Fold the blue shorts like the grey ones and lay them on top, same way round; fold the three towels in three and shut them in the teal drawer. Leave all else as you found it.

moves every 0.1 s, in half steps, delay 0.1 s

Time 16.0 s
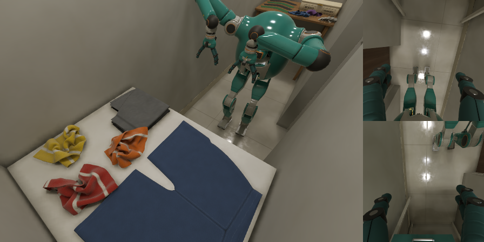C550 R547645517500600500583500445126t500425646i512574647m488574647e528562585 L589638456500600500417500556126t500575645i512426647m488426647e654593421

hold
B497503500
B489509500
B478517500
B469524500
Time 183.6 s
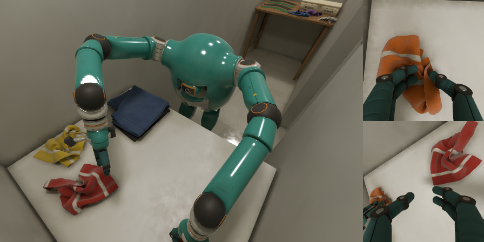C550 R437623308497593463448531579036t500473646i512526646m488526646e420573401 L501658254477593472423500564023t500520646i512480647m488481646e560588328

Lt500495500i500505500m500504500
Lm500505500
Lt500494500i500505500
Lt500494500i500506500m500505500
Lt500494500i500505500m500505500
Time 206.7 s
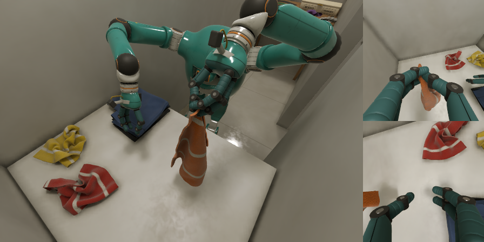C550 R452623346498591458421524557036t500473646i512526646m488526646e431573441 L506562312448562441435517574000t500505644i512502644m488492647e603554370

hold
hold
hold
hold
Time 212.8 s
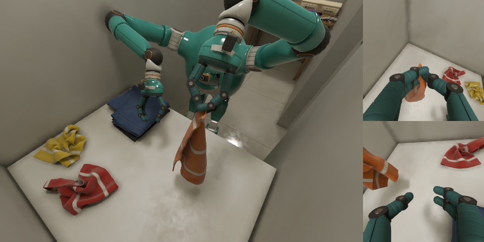C550 R470620358496570429406522527040t500471646i512528646m488528646e424569454 L509562312469570435405482526000t500505644i512502644m488492647e592550372

R524500511488492507500 L502502501510480507500
R525498510488494507500 L503500499509480508500
R525500510488496507500 L503500499506480509500
R528500509487498508500 L502500501505480506500e484504499
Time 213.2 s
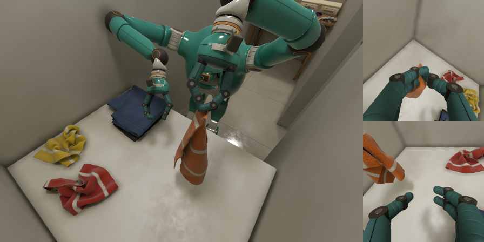C550 R475620360496563422404519520040t500471646i512528646m488528646e424570454 L510562312475572436404475509000t500504644i512502644m488492647e590549373

R529500508487498508500 L502500501505480506500
R527500506487498508500 L503500499506480509500e486506495
R527500506485500507500 L503500499506480509500
R530500506485500507500e514500476 L504500501507480507500
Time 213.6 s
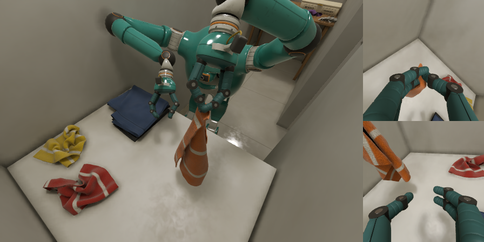C550 R481619362493554416403515517040t500471646i512528646m488528646e426571450 L511562312480574435405469493000t500504644i512502644m488492647e586550372

R530500506488498507500 L503500502505480506500
R531500504488498507500 L502500501504480508500
R529500503487500508500 L502500501504480508500
R529500503487500508500 L503500499505480506500
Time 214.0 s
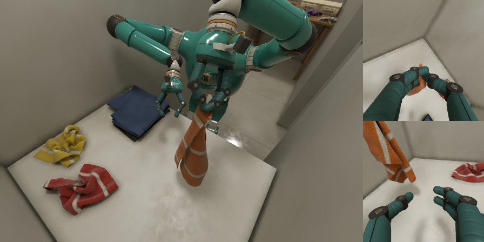C550 R488619363491545411402511516040t500471646i512528646m488528646e430572444 L511562312486575436409464478000t500504644i512502644m488492647e583549373

R529502503488498507500 L503498499505480506500
R528502502488498507500 L502498501505482506500
R526500501488500507500 L502500501505482506500
R528500502488500507500e529502469 L502500501505482506500
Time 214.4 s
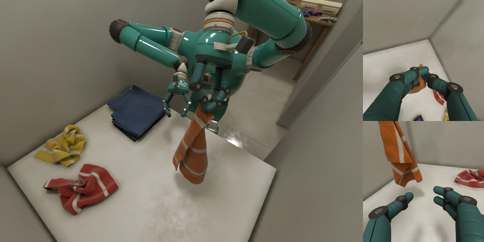C550 R494619363489536407401507514040t500471646i512528646m488528646e434574437 L512562312491577437416461463000t500504644i512502644m488492647e579549374

R528502502490500508500 L502500501504484508500
R528502502491498506500 L503498502504484508500
R527502499489498505500 L502500501504484505500
R524500500489500505500 L500500500504486505500
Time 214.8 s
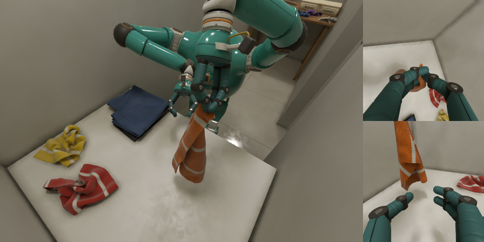C550 R500619363488528405401503513040t500471646i512528646m488528646e440575431 L513562313495579439423458451000t500504644i512502644m488492647e577549375

R523500499491500506500 L502500501504486505500
R522500500491500506500 L504500501504486505500
R514502500
hold
